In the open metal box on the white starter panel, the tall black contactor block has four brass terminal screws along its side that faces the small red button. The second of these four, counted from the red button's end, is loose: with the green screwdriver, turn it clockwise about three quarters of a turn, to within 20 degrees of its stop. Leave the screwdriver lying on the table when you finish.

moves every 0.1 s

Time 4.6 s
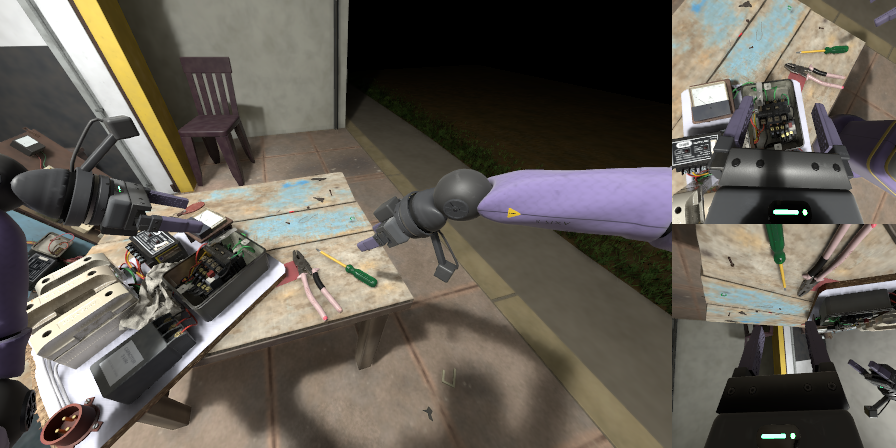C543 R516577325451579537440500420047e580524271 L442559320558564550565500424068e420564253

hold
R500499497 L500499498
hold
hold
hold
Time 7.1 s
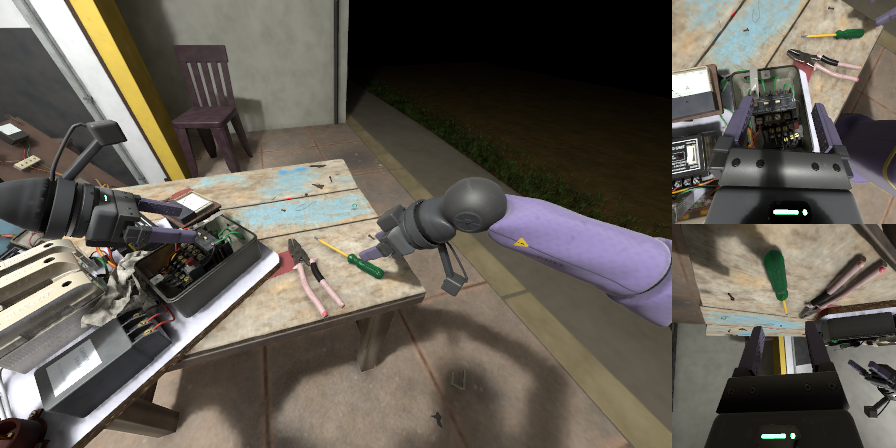C543 R516578318451579536441500420047e584546266 L442560313558565550565500424068e409557241

hold
hold
R500509499499500499500
R500520500498500497500
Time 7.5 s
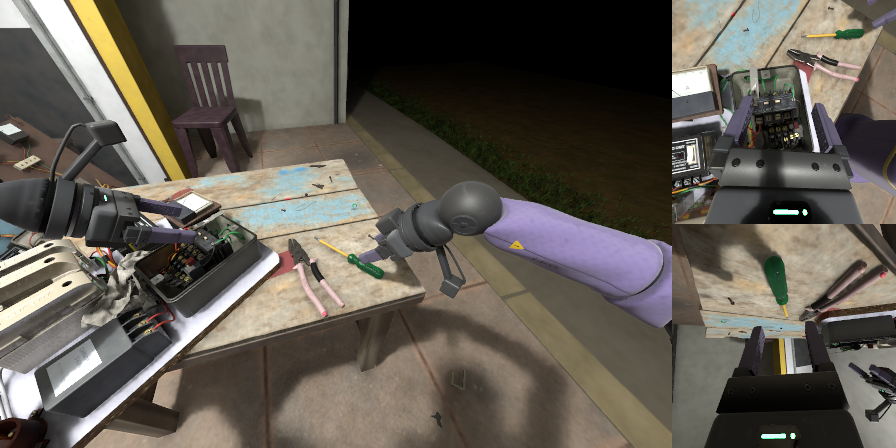C543 R513580317452580535441500419047e580545266 L439558313558564550566500424068e405554240

R501528501497500495500
R501531500496500494500
R501526499496500495500
R501519499497500496500
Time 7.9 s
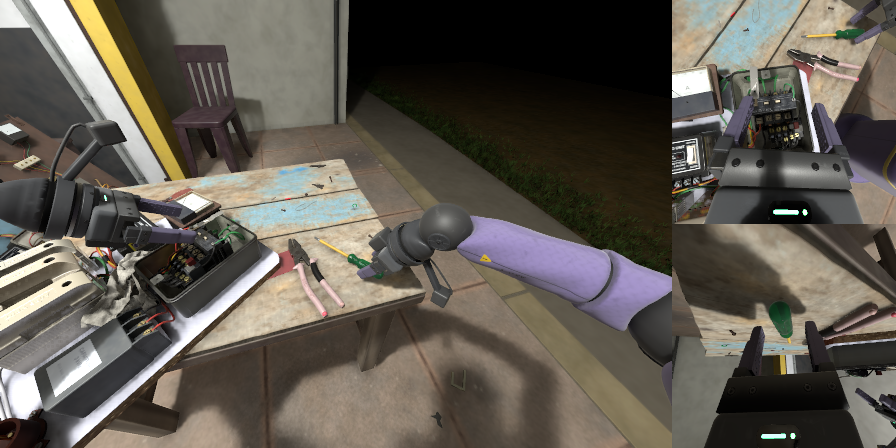C543 R516592318458585531441500419047e580550268 L442560313558564550565500424068e409556240

R501509499498500498500
R500502499
hold
R501499499500500500460
R501499499500500500460
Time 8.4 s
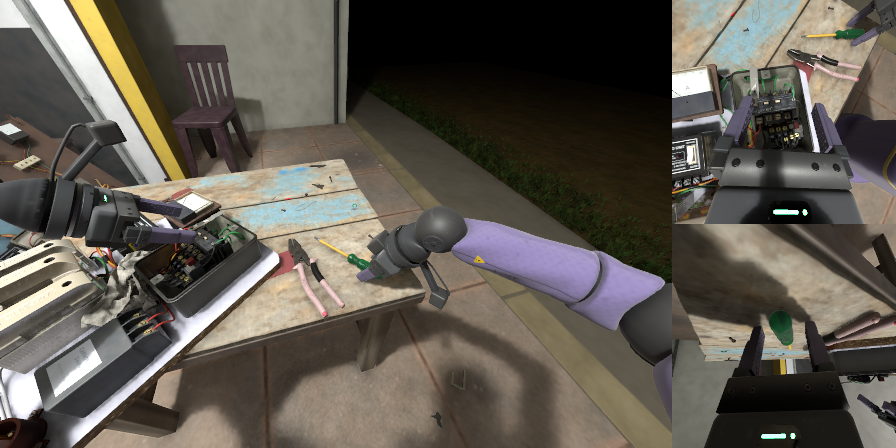C543 R513593318459586529441500419047e576549268 L439558313558564550566500424068e405554240

R500499499500500500460
R500499499500500500460
R500499499500500500473
hold
